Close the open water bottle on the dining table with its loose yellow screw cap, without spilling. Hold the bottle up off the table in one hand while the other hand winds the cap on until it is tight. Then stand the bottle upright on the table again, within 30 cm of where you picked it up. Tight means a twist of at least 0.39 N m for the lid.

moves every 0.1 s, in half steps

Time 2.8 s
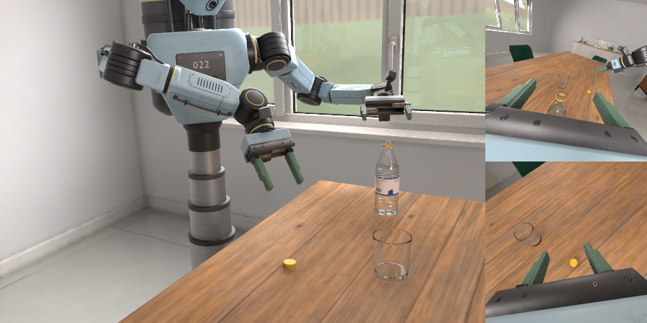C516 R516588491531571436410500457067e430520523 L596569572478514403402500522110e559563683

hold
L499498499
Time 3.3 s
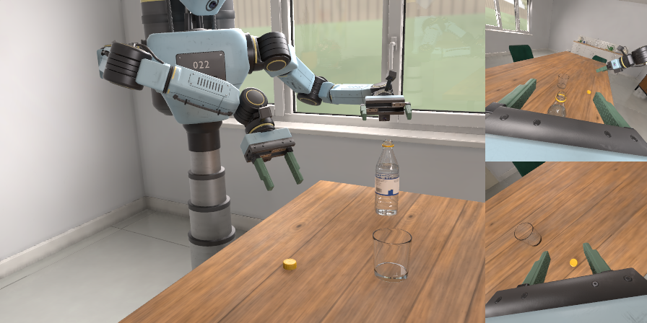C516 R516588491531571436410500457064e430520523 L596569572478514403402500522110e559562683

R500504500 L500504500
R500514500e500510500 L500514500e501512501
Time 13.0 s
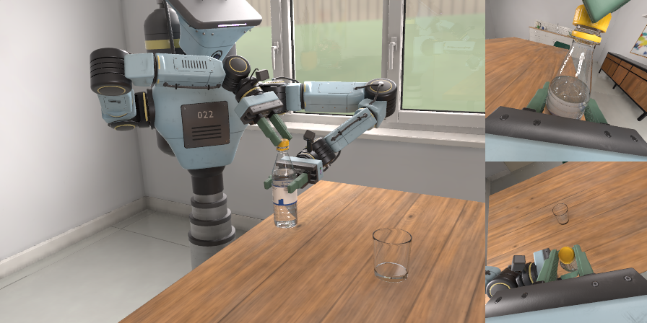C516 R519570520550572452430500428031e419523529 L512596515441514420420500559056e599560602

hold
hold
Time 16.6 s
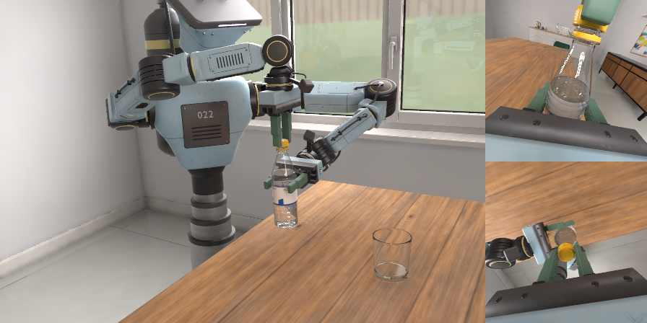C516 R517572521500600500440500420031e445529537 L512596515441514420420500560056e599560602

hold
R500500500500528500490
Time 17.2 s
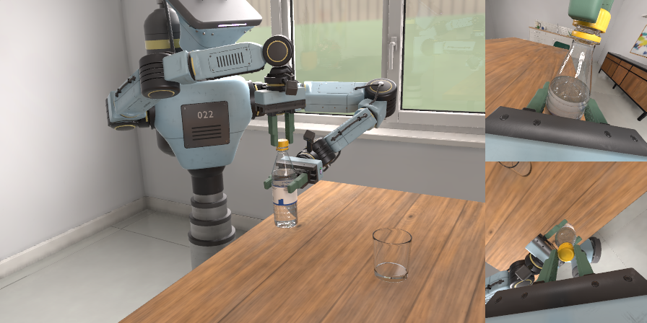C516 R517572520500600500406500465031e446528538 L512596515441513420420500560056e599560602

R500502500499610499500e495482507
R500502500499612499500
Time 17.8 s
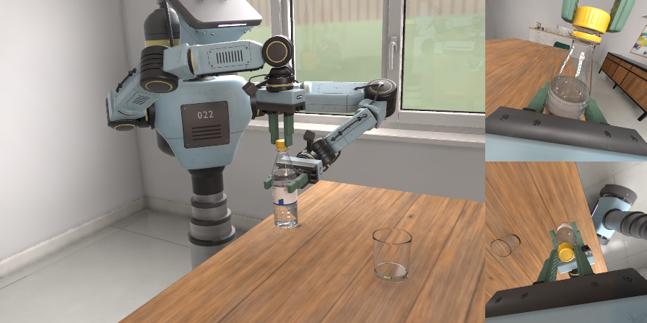C516 R517572521499600501428499569031e446524540 L512596515441513420420500560056e599561602

R501500499497610497500
R501500499496610498500
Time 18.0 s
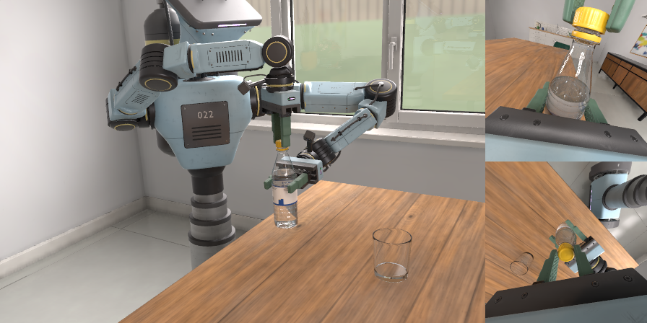C516 R517572521500600501471499596031e445523540 L512596515441513420420500560056e599561602

R501502499497610500500e501480513
R501502499497610500500
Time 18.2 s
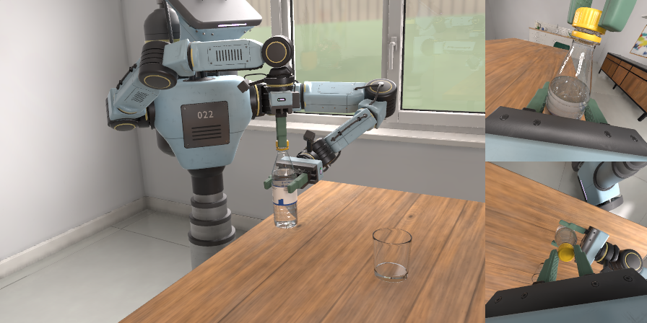C516 R517572521500600501511499599031e446521541 L512596515441513420420500560057e599561602

R500500497497610500500
R500500497497610500500
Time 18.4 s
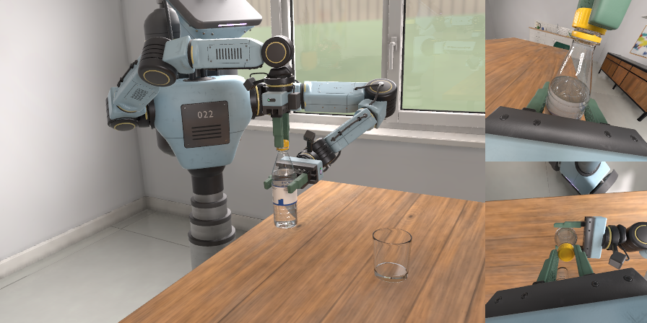C516 R517572521500600501541499591031e446520542 L512596515441513420420500560057e599561602

R500502497496612501500
R500502497496610501500
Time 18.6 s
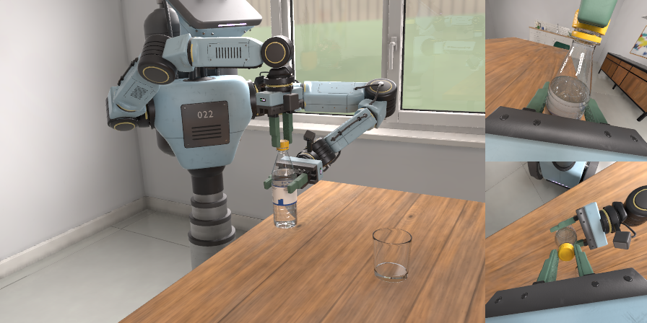C516 R517572521501600501574499568031e446518544 L512596514441513420420499560057e599561602

R500500497496608501500e507480520
R497500497499602501500
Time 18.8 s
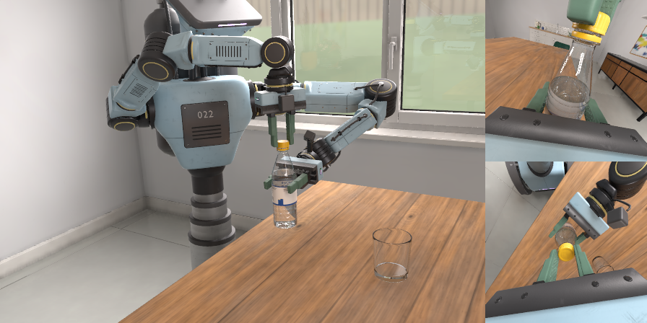C516 R518572521501600500597499524031e446516545 L512596514441513420420499560057e599561602

R499500499499594501500
R499502499499580501500e504500504
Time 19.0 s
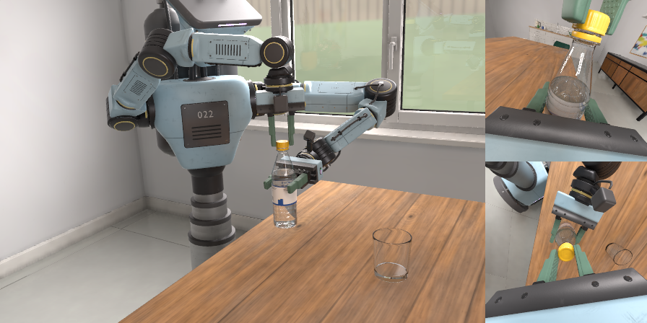C516 R518572521501600501600499497031e447515547 L512596515441514421420499560057e599560602

R499500499499568501500
R499500499499560501500
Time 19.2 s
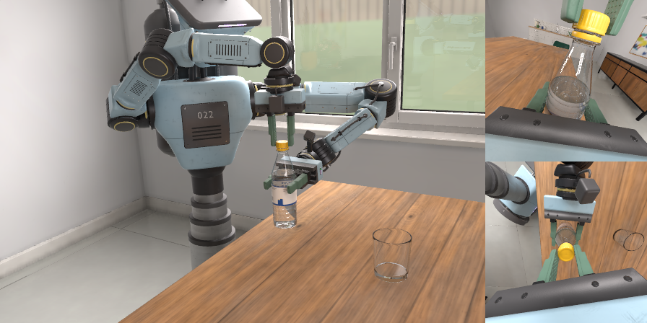C516 R518572521501600500593499464031e447515547 L512596515440514421420499560057e599561602

R499500499499552501500e503502497
R499502499499542501500
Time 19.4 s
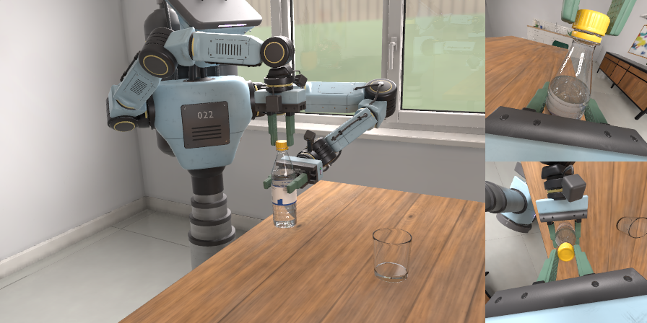C516 R517572521500600499585499448031e447515547 L512596515439514422421499561057e599561603

R500502497500534500500
R500500500500524500500
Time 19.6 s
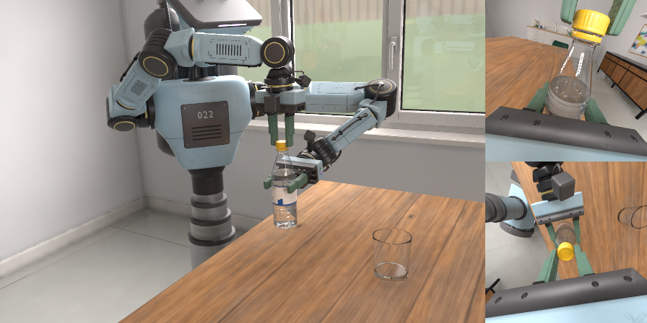C516 R517572521500600499580499440031e447515547 L512596515440514422421499561057e599561603

R500500500500514500500
R501500499500510500500
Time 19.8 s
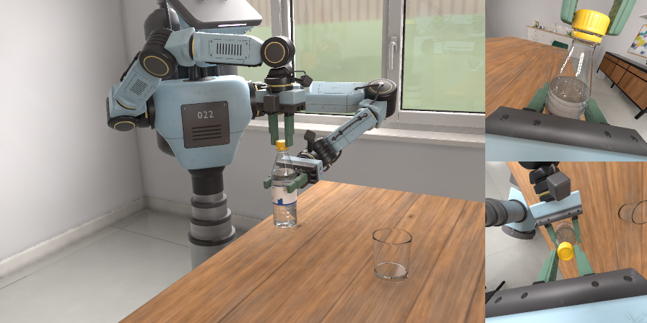C516 R517572521500600499576500435031e447515547 L512596515439514422421499561057e599561603

R501502499500510500500
R500500500500510500500
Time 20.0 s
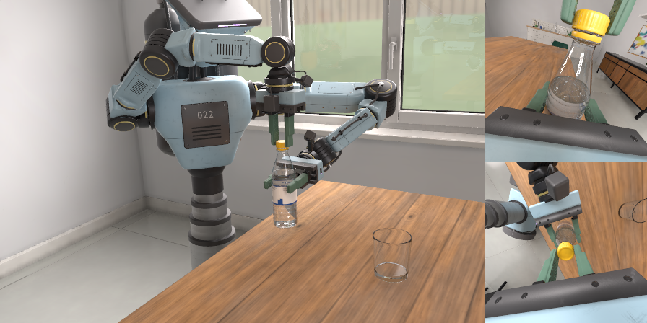C516 R517572520500600499575500434031e447515547 L512596515439514422421499561057e599561603

R500500500501510499500
hold
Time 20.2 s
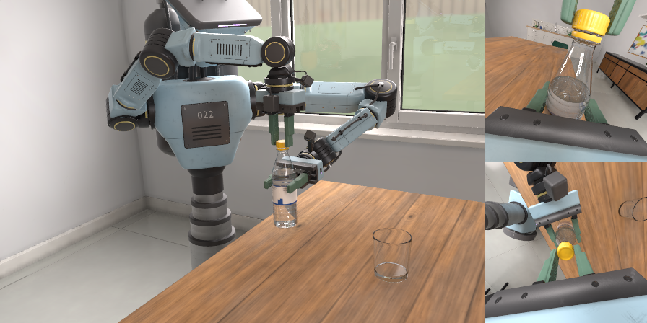C516 R517572521500600500573500432031e447515547 L512596515439514422421499561057e599561603

hold
hold
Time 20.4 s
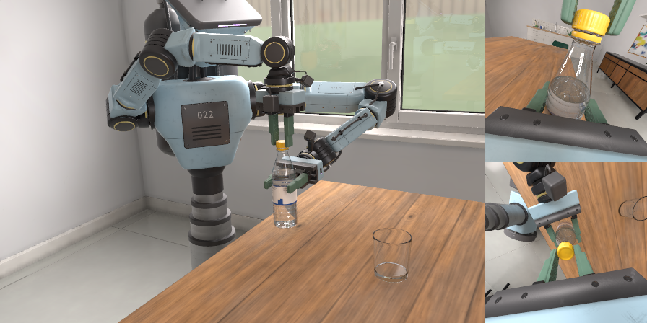C516 R517572520500600500573500432031e447515547 L512596515440514422421499561057e599561603

R500500500499504499529
hold
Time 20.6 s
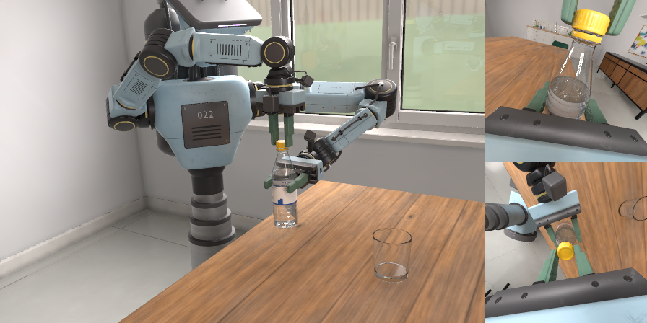C516 R517572520500600500573500432034e447515547 L512596515440514421421499561057e599561603

hold
R501500501
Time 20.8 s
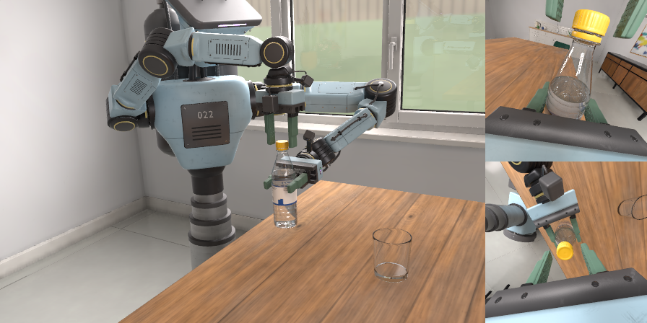C516 R517572520501600499572499431060e447515547 L512596515441514420420500560056e599560602

R501498501500502500508
R499482501
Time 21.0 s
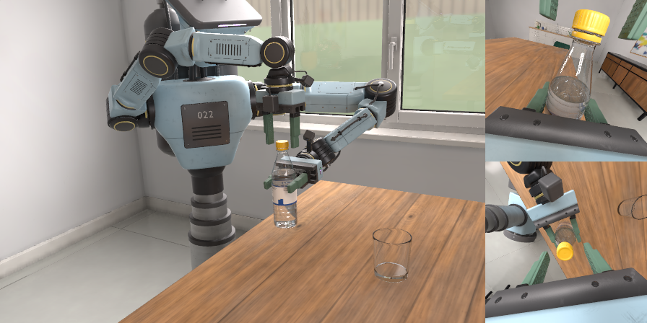C516 R517572520501600499572499430068e447515547 L512596515441514420420500560056e599560602

R493464501500500500506 L506498500
R474454504 L528502502
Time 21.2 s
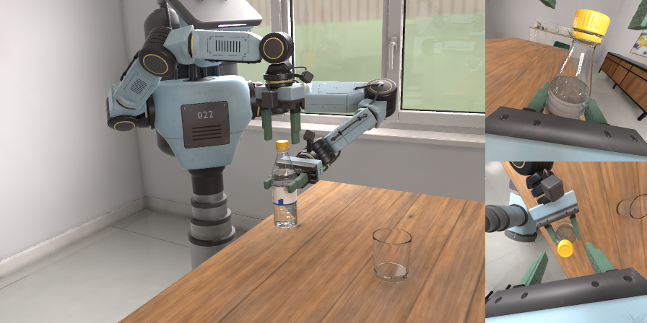C516 R517570520501600499571499430073e447514548 L512596515441514420420500560056e599560603

R456456507500500500504 L552504505
R450464507 L563504508501498499500
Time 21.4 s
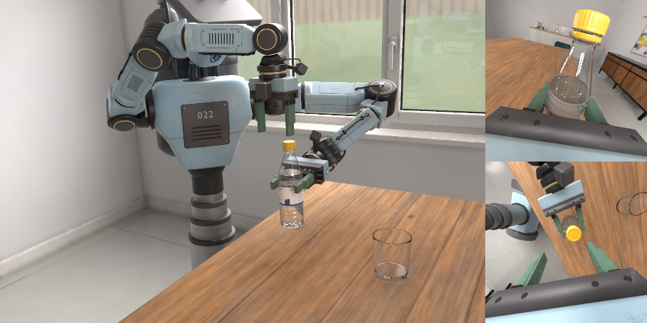C516 R512564521501600499572499430078e442509548 L518597515441513420420500560056e600562608

R453474507 L563504508
R457480506 L563504505499498499500
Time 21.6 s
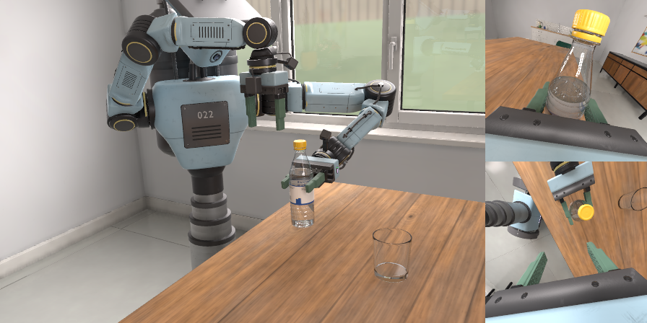C516 R507561522501600499572499430078e436506548 L524597516441514420419500559056e601563615

R464482505 L565510504499498499500
R470486505 L566516506500496500500
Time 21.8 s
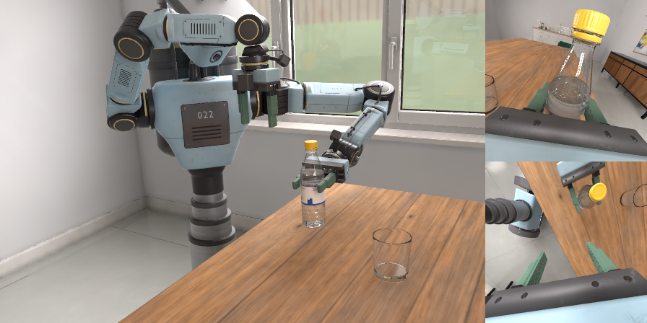C516 R503559522501600499572499430078e432504548 L531598516442514420419501559056e602564620

R477488504501500501503 L556522506
R486494502 L534532505
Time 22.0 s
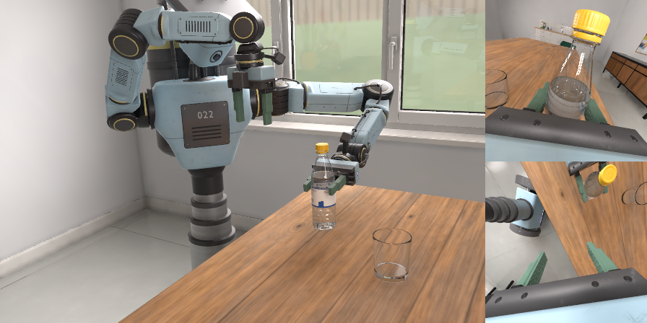C516 R501558523501600499571499430080e429502548 L538601517443514419418500558056e602563623

L511542501
L500536500
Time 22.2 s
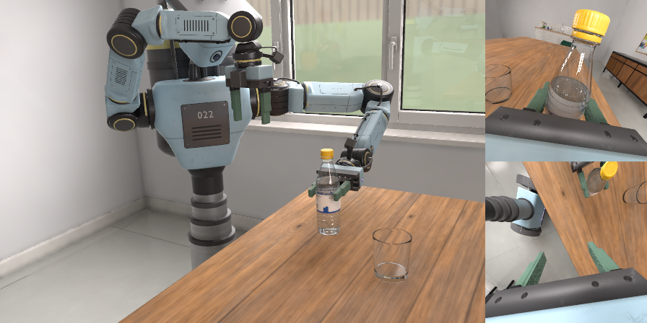C516 R500557523500600500572500430081e429502548 L539604517442514419419500558056e602564622

L500524500
L499510501
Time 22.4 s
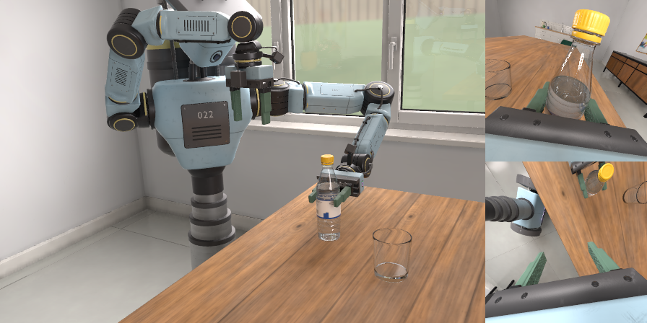C516 R500557523500600500572500430081e429502548 L539608517443513419419500558056e602565621

R500500500
hold
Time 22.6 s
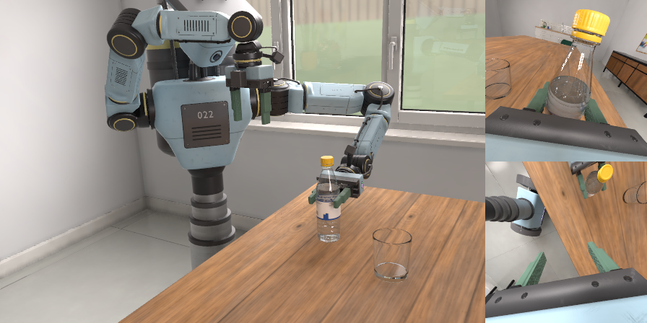C516 R500557523500600500572500430081e429502548 L539608517443513419419500558056e601565621

hold
L500500500
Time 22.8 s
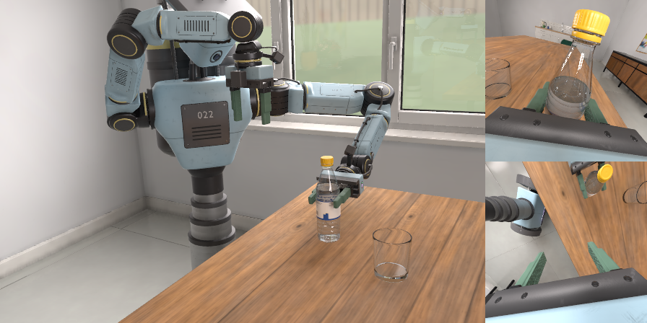C516 R500557523500600500572500430081e429502548 L539608517443513419419500558056e601565621

L500502500
L500506500
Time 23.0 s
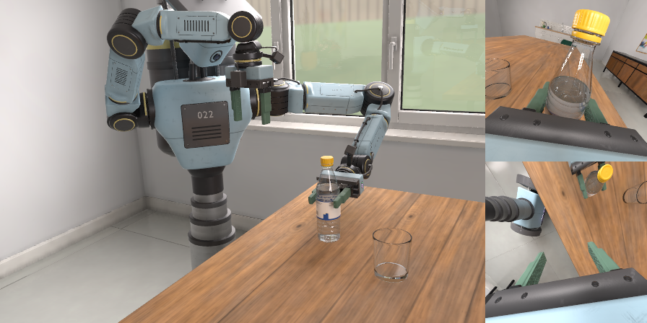C516 R500557523500600500572500430081e429502548 L539608517442513419419500558056e601565621

L500498500
hold
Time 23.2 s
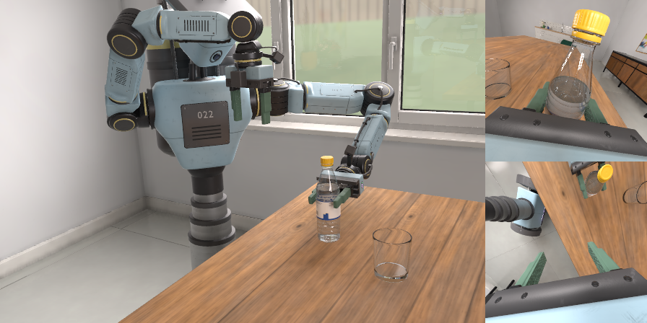C516 R500557523500600500572500430081e429502548 L539608517442513419419500558056e601565621

hold
hold
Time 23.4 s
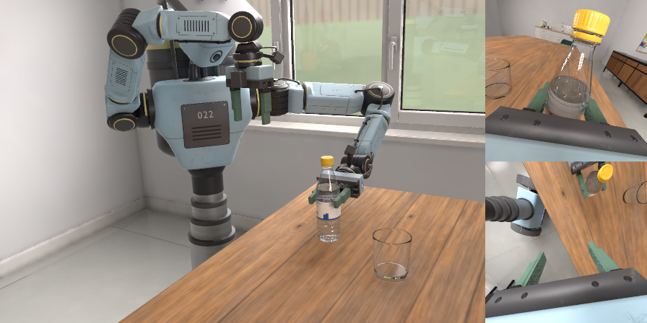C516 R500558523500600500572500430081e429502548 L539608517443514419419500558056e601565621

hold
hold
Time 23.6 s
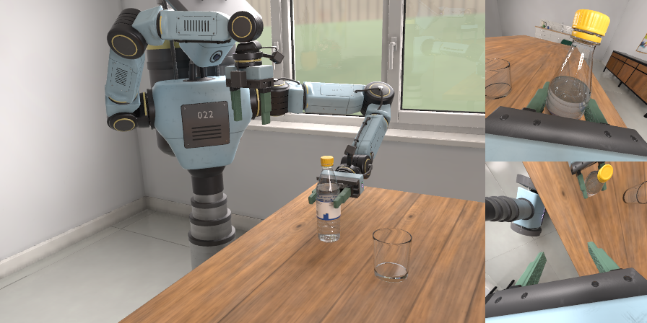C516 R500557523500600500572500430081e429502548 L539609517443514419419500558056e601565621

L500500500499500499529
hold
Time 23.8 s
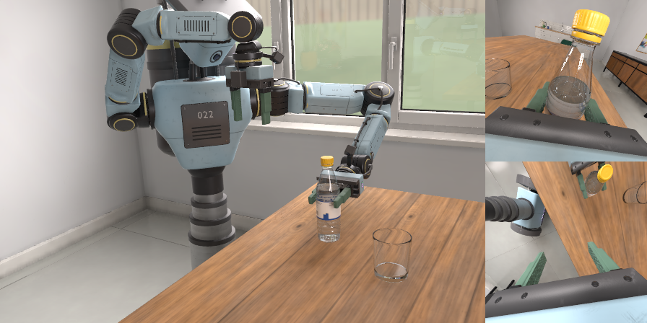C516 R500557523500600500572500430081e429502548 L539608517443513419419501558063e601565621

L500502500501500499500
hold
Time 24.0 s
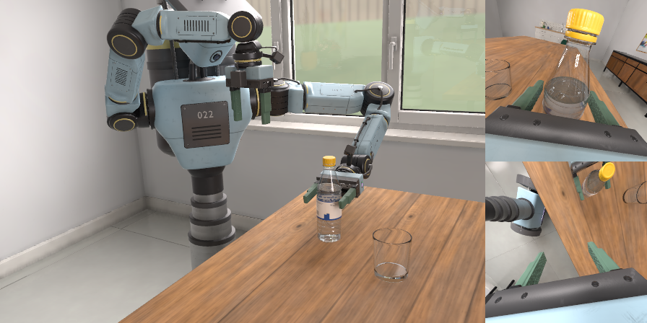C516 R500557523500600500572500430081e429502548 L539608517443514419419501558085e601565621

L503500503500500500504
L512496516
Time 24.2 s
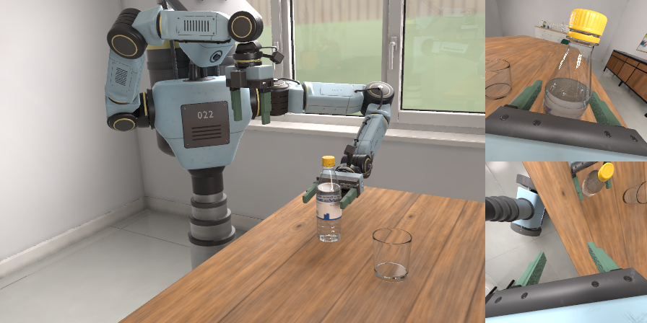C516 R500557523500600500572500430081e429502548 L539608517443514419419501558089e601565621

L522490534500500500509
L536482553
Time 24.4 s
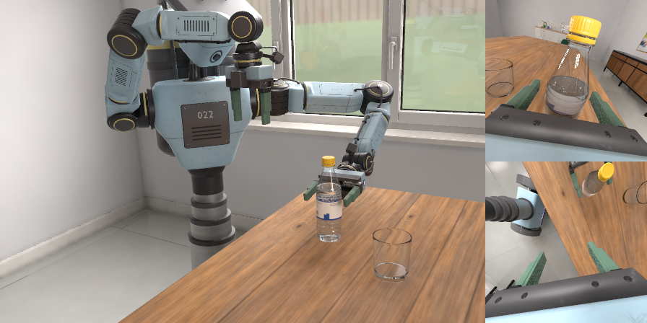C516 R500558523500600500572500430081e429502548 L542607521443514419419501558098e602564625

L547478565500500500508
L551476570
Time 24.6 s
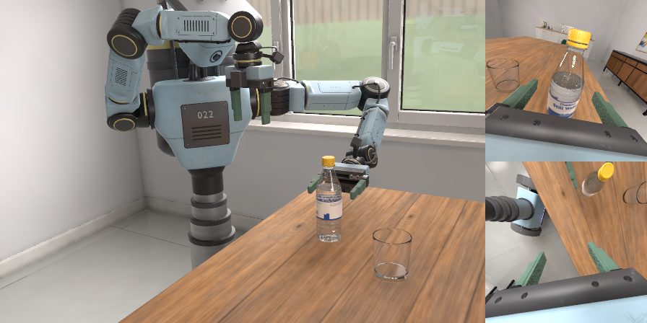C516 R500557523500600500572500430081e429502548 L547605528443514419419501558106e601562635

L548478570500500500504
L539484556
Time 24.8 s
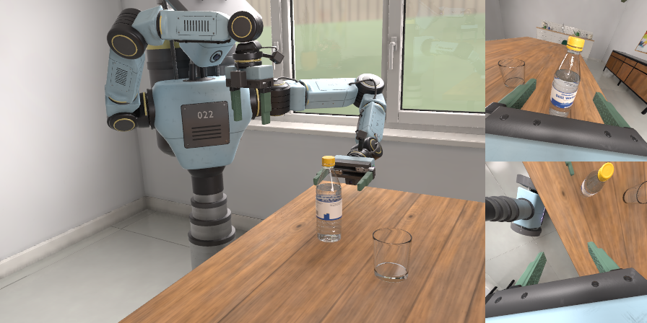C516 R500557523500600500572500430081e429502548 L552603535443514419419501558110e599560645

L527488540
L514492519
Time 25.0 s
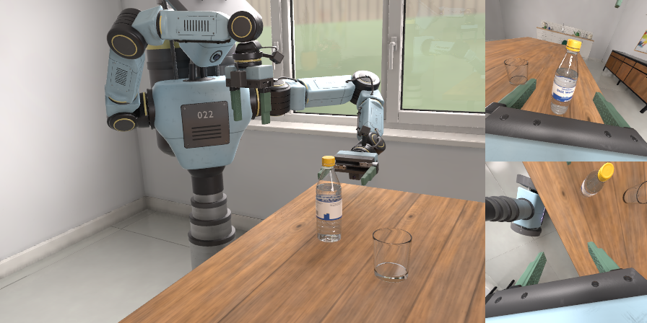C516 R500557523500600500572500430081e429502548 L555601540443514419419501558110e597558650

hold
L500500500
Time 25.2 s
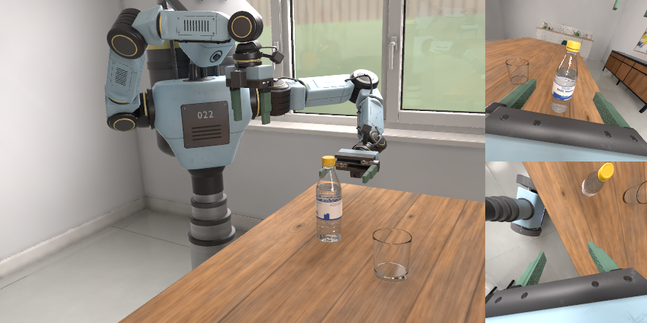C516 R500557523500600500572500430081e429502548 L556601541442514419419501558110e597558651

hold
hold
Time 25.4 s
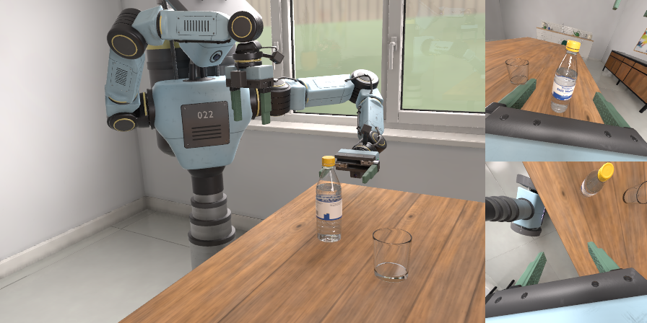C516 R500557523500600500572500430081e429502548 L556601541442514419419501558110e597558651

L500500500
hold
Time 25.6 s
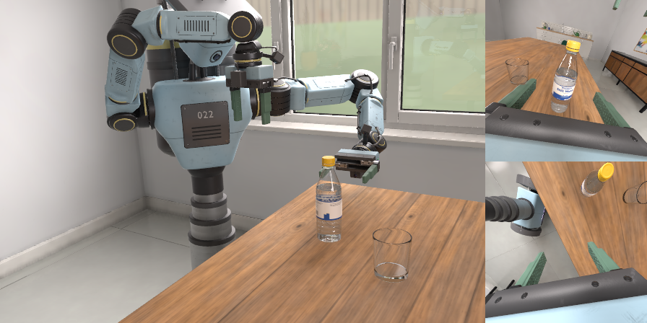C516 R500557523500600500572500430081e429502548 L556601541442514419419501558110e597558651

hold
hold
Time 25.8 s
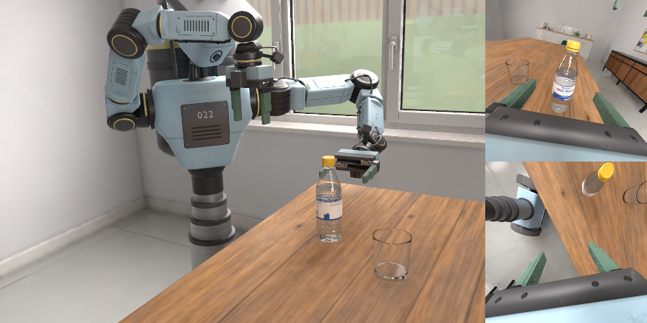C516 R500557523500600500572500430081e429502548 L556601541442514420419501558110e597558651

hold
hold
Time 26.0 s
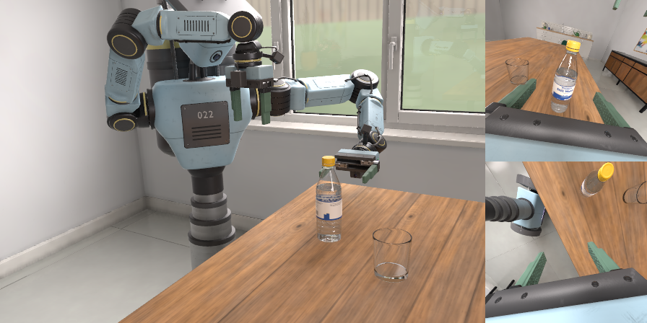C516 R500557523500600500572500430081e429502548 L556601541442514419419501558110e597558651

hold
hold
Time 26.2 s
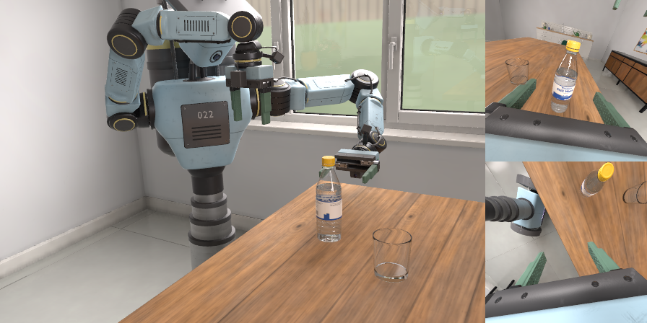C516 R500557523500600500572500430081e429502548 L556601541442514419419501558110e597558651

done
